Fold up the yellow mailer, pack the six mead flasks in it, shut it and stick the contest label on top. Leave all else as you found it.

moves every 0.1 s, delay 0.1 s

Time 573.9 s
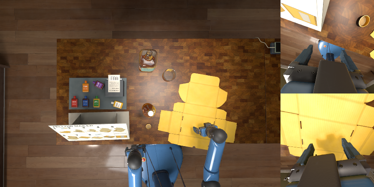C589 R605776200500600500598500519094e604739123 L496776166500600500598500519094e498742090

hold
B500497499
B500491497
B501482493
B501472490
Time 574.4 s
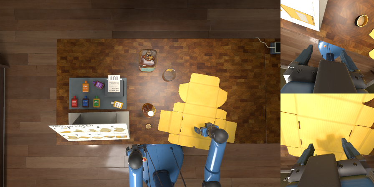C589 R607776200500600500598500518094e606739123 L498776167500600500598500518094e499742091

B501463487
B501457485
B501452483
B501447481
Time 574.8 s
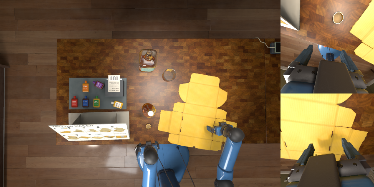C589 R631776202500600500599500514094e623739124 L520776173500600500599500514094e515742096

B501445480
B501444480
B501444480
B501445480
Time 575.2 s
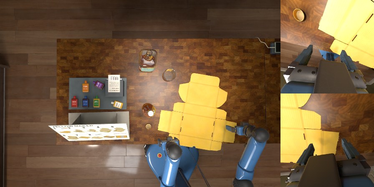C589 R663776201500600500600500508094e650739125 L551776180500600500600500508094e541742103

B501449481
B501454483
B501461486
B501468489
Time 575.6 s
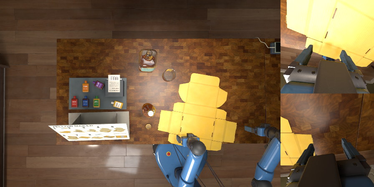C589 R693776200500600500600500502094e676739124 L580776184499600500600501502094e566742109

B501477492
B501486495
B500494497
hold
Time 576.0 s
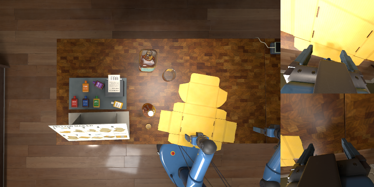C589 R705776198500600500600500500094e688739123 L591776186499600500600501500094e578742111

hold
hold
hold
hold
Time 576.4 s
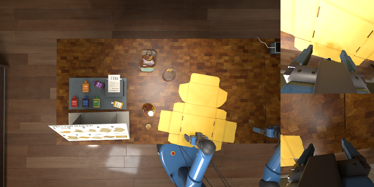C589 R704776198500600500600500500094e689739123 L590776185500600500600500500094e578742111

R476501510502501500491 L490501525503502499491
R449502519504502501500 L477502550505503498500
R439502523503503501500 L472502559503504498500
R438502523502504501500 L472503559502505498500
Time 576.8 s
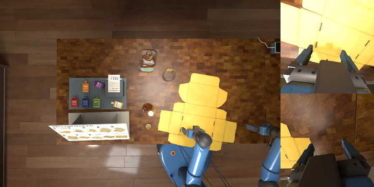C589 R690777203499600504600501498093e686739124 L585777199502600504600499497088e578741118

R437502523503505501500 L472502559503506498500
R439502522503505502500 L475501556504507499500
R443501520503505502500 L480500546504506500500
R448501519503505502500 L485500534503504500500
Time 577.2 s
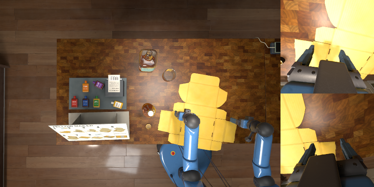C589 R662778213499600507600502491085e678737131 L572778224505600507599496487085e574733139

R458500515503505502500 L491500518
R469500511502504501500 L497499506501501500500
R483500506501502501500
hold
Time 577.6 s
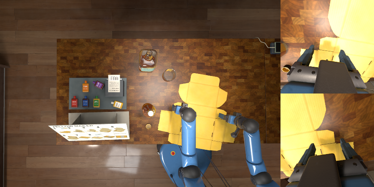C589 R646778219498599510599503484085e671733137 L569778231505599509599496484085e572728147

L501500499
hold
R500502500 L501502500
R500514500 L502515499
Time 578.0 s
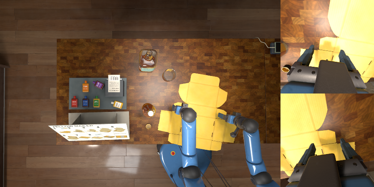C589 R645778219497599510599504484085e671733137 L569778231505599509599497484085e572728147

R500528500 L503528498
R501531500 L504532498
R500527500 L504527499
R498517500 L504517500
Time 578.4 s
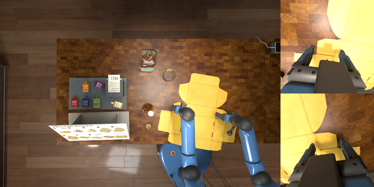C589 R645790219497599510599504484085e671733137 L571790231505599509599496484085e573729146

R496507500 L504507500
R494502500 L505501499
R494502502 L507501498500499499500
R505502506500497501500 L513501499500497499500
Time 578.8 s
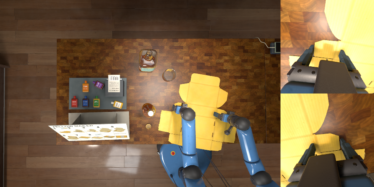C589 R644793219498599510599503484085e670733137 L573793230505599509599497484085e573729146

R517502511501495501500 L522501498500496499500
R528502516501493501500 L533501498500494499500
R535502518500492501500 L539501497499492499500
R533502516500493501500 L538501497499493499500
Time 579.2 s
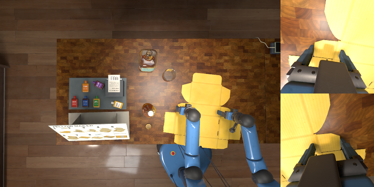C589 R651793223498599510600503491086e673732140 L579793230504599510600497491086e576730144

R526502514501494501500 L532501497499494499500
R518502511501495501500 L523501498500496498500
R511501507501496501500 L517500499500498498500
R504494504 L512493499
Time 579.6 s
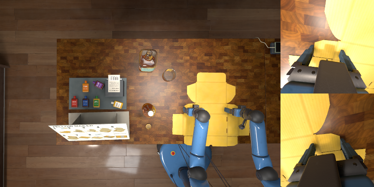C589 R664793229497600509600503500086e677730144 L592793229502599510600498500086e581730144

R499487502 L508486500
R494483501 L508483500
R491482500 L509482499
R489483500 L510484499
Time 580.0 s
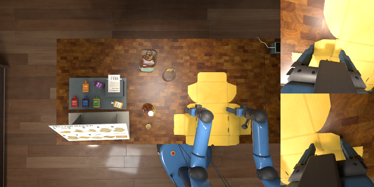C589 R665787230497599510600503501086e677730144 L594787229502599510600498501086e582730144

R491487500 L508488499500499498500
R502489500 L497490500
R516491500499500502460 L484491500499500499460
R525496499499500500460 L476496500499500500460
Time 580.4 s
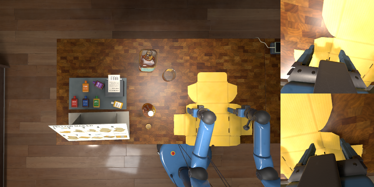C589 R664782230496599510600504501085e677730145 L594781229503599510600497501085e582730144

R527501498499500499460 L473502498499500500460
R526505497498500498460 L473506497498500501500
R524507497497500498460 L475507497497500503460
R519506498497500498460 L480506498497500503460
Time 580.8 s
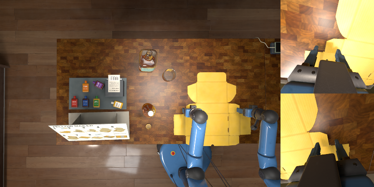C589 R676783229498600507600502501043e681730145 L582783228502600507600498501052e578730144

R514505499498500498464 L487505499498500501460
R507503500 L494503500499500501470
L498500500
R500499499
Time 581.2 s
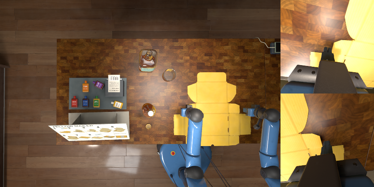C589 R681785229500600505600500501000e683729146 L577785228500600504600500501000e576730145

hold
hold
hold
R500504500 L500504500
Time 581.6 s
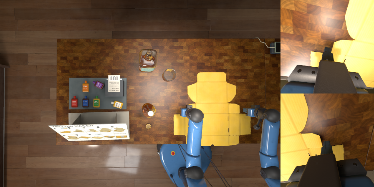C589 R681785228500600505600500501000e683729146 L577784227499600505600501501000e577730145

R499509500 L501509499
R499514500 L502514499
R499517500 L502517499
R498515500 L502515499
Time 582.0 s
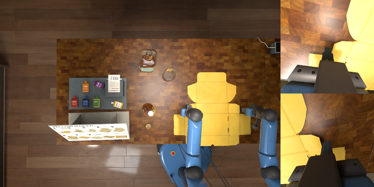C589 R681790229500600505600500501000e683729146 L578789227499600504600501501000e577730145

R497510500500500501500 L504511499501500499500
R493504500500500505500 L507504500501500495500
R490498500501500511500 L510498499500500489500
R489491499500500522500 L511490500500500478500
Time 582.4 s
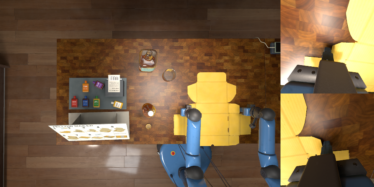C589 R678793229494600505600506501000e683729146 L581793227505600505600495501000e577730144

R488484499500500531500 L512484500500500469500
R483482500500500532500 L517481500500500468500
R479483499500500527500 L521482500500500473500
R475486500500500511500 L525486500500500489500
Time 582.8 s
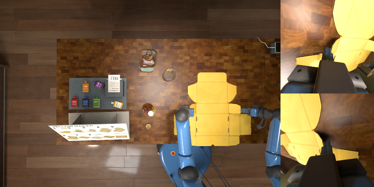C589 R673786228453588504588547501000e689728147 L587786227546589506589454501000e570730145

R472488500500500494500 L527488500500500506500
R471491499500500485500 L529491499500500515500
R472495499500500482500 L528495499500500518500
R472502500500500482500 L528502499500500519500
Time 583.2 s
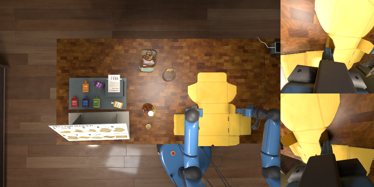C589 R660782228462592504592538501000e685729146 L599782227538592505593462501000e575730144

R473508501500500482500 L527509501500500518500
R478516500500500485500 L523517501500500514500
R482521500500500489500 L518521500500500511500
R489520500500500493500 L511519499500500507500
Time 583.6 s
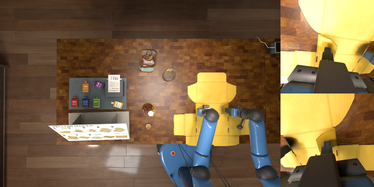C589 R650787228486599505599514501000e674728147 L610787227514599505599486501000e585728146

R495515500500500496500 L505515500500500504500
R498508499 L501508500
R501503499 L499502500
R509488500500500504500 L492487500500500496500
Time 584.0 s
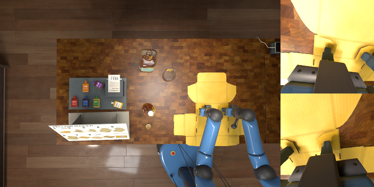C589 R647791228492600505600508501000e671726148 L612791227508600505600492501000e588727147

R519472500500500507500 L481471500500500493500
R530472497500500505500 L468471497500500495500
R539482489 L458483490500500499500
R541493471500500498500 L455494472500500502500
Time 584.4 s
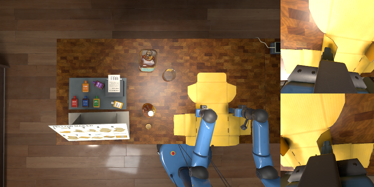C589 R657782228485599505599515501000e676729146 L601782227514599505599486501000e583729145

R539501453500500495500 L456501453500500505500
R537505438500500493500 L460504438500500507500
R536505430500500492500 L465505430500500507500
R530506431499499493500 L473506431499500507500
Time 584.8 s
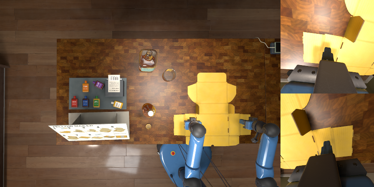C589 R675782206493600506600507501000e682738127 L583782205507600506600493502000e577738126

R523507440499500495500 L482507439499500506500
R512509455499500497500 L493509455
R503510470 L501510469
R497510480 L504510480
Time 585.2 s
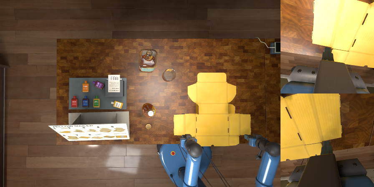C589 R683786182499600505600501502000e684743102 L577785180500600506600500502000e576743101

R494509487 L505509487
R496505493 L503505493
R499501497
hold
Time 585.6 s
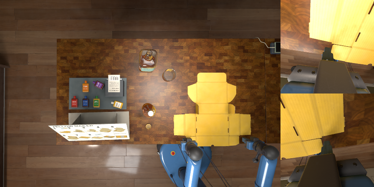C589 R682789177499600505600501502000e684743096 L579789175500600505600500502000e576743094

hold
R500505500 L501505500
R499509499 L501509499
R498511498 L502511499
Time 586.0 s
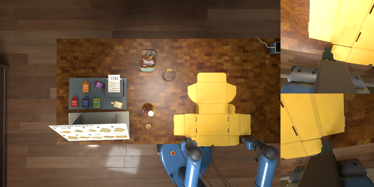C589 R682790177499600505600501502000e684743095 L579789175500600505600500502000e576743094

R497510498 L503510499
R494506499 L506506499
R492500499 L508500499
R493494500 L506493499
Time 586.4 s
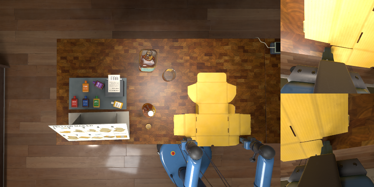C589 R680793176500600505600500502000e684743094 L581793175500600505600500502000e576743093

R495487500 L504487500
R493483501 L506484501
R492483500 L507483500
R492485500 L508485500
